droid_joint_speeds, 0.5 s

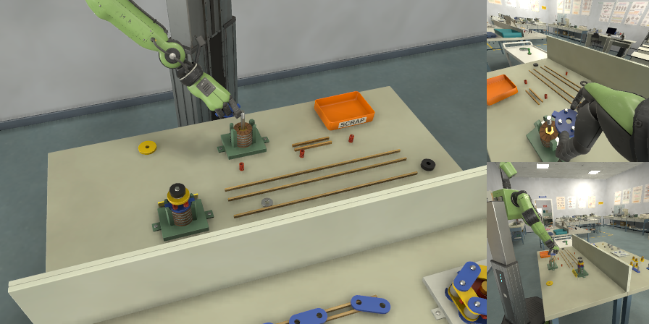R joints -58 51 112 -9 78, 210 -306 959, 7 42 -91, 96 -27 -4, 31, tips 17 16 108, 16 79 108, 6 45 63, -10 43 56. Torso joints 937. Base. Camera 779 -1080 1749, -39 57 -72, 84 55 -1

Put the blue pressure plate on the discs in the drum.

[0.06, -0.16, -0.02, -0.05, -0.10, 0.84, 0.000, 0.000, 0.000, 0.000, 0.000, 0.000, 0.000, 0.000, 0.000, 0.000, 0.000, 0.000, 0.000, 0.000, 0.000, 0.000]
